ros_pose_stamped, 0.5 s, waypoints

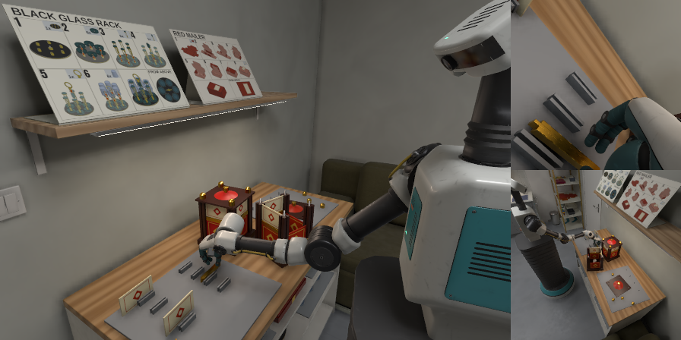R 636 -271 47, -3 -22 -97, 99 -12 0, 21, tips 15 29 124, 23 64 126, 6 65 125, -10 41 66, -21 39 60. Base. Camera 178 516 724, 33 -89 -33, -94 -35 0
pose: {position: {x: 0.6364, y: -0.2714, z: 0.0470}, orientation: {x: 0.745, y: 0.658, z: -0.085, w: 0.074}}
gripper: {position: 0.0210}
thumb: {thumb_x: 0.0149, thumb_y: 0.0289, thumb_z: 0.1242}
index: {index_x: 0.0233, index_y: 0.0644, index_z: 0.1256}
middle: {middle_x: 0.0059, middle_y: 0.0652, middle_z: 0.1250}
ring: {ring_x: -0.0095, ring_y: 0.0405, ring_z: 0.0658}
little: {little_x: -0.0213, little_y: 0.0392, little_z: 0.0595}
base: {forward: 0.0000, left: 0.0000, turn_left: 0.000}

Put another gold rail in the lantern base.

pose: {position: {x: 0.6346, y: -0.2675, z: 0.0237}, orientation: {x: 0.745, y: 0.658, z: -0.085, w: 0.075}}
gripper: {position: 0.0209}
thumb: {thumb_x: 0.0149, thumb_y: 0.0291, thumb_z: 0.1242}
index: {index_x: 0.0232, index_y: 0.0643, index_z: 0.1256}
middle: {middle_x: 0.0059, middle_y: 0.0653, middle_z: 0.1249}
ring: {ring_x: -0.0096, ring_y: 0.0409, ring_z: 0.0653}
little: {little_x: -0.0210, little_y: 0.0394, little_z: 0.0592}
